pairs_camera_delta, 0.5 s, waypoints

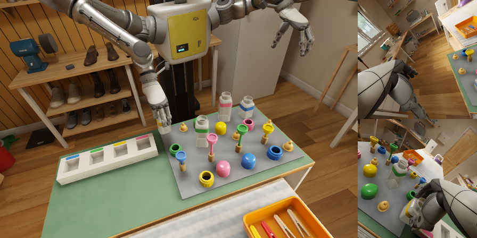R -60 -2 707, 8 76 64, 35 58 -73, 43, tips 14 20 134, 26 79 135, 6 80 135, -11 45 63. L 442 -286 735, 9 74 66, -66 -45 60, 104, tips 9 10 133, 25 -112 135, 7 -113 135, -11 -113 131. Base. Camera 1413, -9 -74 -66

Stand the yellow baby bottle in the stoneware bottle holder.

R: position x=-105 y=+22 z=-49 rotation rx=-7.1 ry=+0.1 rz=+4.9 grip=-15 thumb thumb_x=+1 thumb_y=+21 thumb_z=-4 index index_x=-1 index_y=-11 index_z=-2 middle middle_x=+0 middle_y=-10 middle_z=-3 ring ring_x=+0 ring_y=+2 ring_z=-4 | L: position x=-1 y=+0 z=+0 rotation rx=+0.0 ry=+0.0 rz=-0.1 | base forward=+0 left=+0 turn_left=+0.0
